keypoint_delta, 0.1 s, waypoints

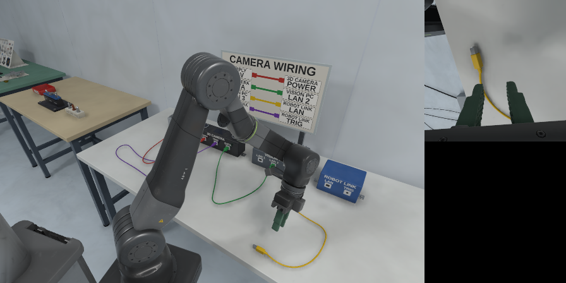R 196 638 497, -23 94 -24, 66 33 67, 28. Base. Camera 727, -1 54 84, 100 2 0

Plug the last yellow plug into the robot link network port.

R460516480511494480499498488 B500500500
